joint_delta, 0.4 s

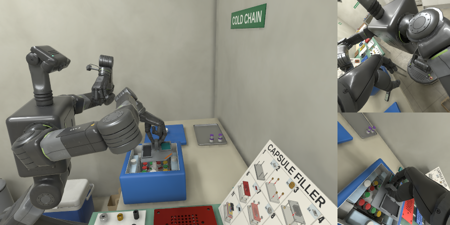R joints 113 31 -92 119 70 -101 87, 450 -111 194, -3 -21 -98, 99 -11 0, 11, tips 16 34 124, 23 60 125, 6 59 126, -10 42 56, -22 41 51. L joints 77 55 -18 127 144 -107 -23, 219 220 301, 0 0 -100, 44 90 0, 27, tips 15 -25 125, 23 -68 126, 6 -68 126, -10 -40 66, -22 -39 60. Torso joints 228. Base. Camera 337 -892 628, 21 91 -36, 97 -24 -6

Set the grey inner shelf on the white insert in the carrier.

R522457442502522495613489t500520493i499490496m499488495r500500500l500500499 L501500500500501501501501t500500500i500500500m500500500r500500499l500500500 B500500500
